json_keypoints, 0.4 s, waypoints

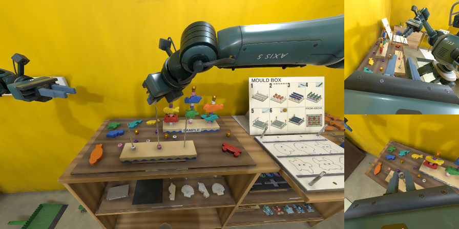R 462 36 261, 56 47 -68, 64 -76 1, 17. L 509 332 272, -10 -98 -15, -99 11 0, 27. Base. Camera 119 -5 409, 86 -4 -52, -5 -100 0
{"right": {"points": [394.2, -19.9, 342.8, 450.0, 50.2, 260.8, 474.0, 21.7, 261.3]}, "left": {"points": [521.3, 450.2, 290.1, 485.2, 334.8, 271.8, 532.2, 329.8, 271.9]}, "base": [0.0, 0.0, 0.000]}

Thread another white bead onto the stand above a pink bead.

{"right": {"points": [388.6, -26.2, 336.2, 444.7, 43.5, 254.4, 466.8, 17.3, 254.5]}}
